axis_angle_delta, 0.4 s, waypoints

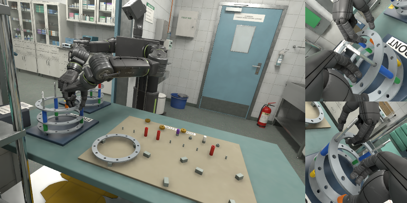R 615 160 127, 10 -3 -100, 79 61 6, 28, tips 12 19 105, 20 60 105, 6 59 105, -8 34 54, -18 33 50. L 650 281 127, 10 -3 -99, -33 94 -6, 27, tips 12 -19 104, 20 -59 105, 5 -59 105, -8 -33 54, -18 -32 49. Base. Camera 969 882 400, -76 -56 -33, -62 77 13

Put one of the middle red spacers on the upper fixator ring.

right position: -0.2 -0.6 1.8; gripper: 2.9; thumb: 0.0 0.0 0.0; index: -0.1 0.0 0.0; middle: 0.0 0.1 0.0; ring: 0.0 0.0 0.2; little: 0.0 0.0 0.0
left position: -0.3 0.3 1.7; rotation: -0.13 0.14 0.98 0.5; gripper: 2.2; thumb: 0.1 -0.5 -0.1; index: 0.0 0.2 0.0; middle: 0.0 0.3 -0.1; ring: 0.0 0.0 0.0; little: 0.0 0.0 0.0
base: 0.0 0.0 0.0
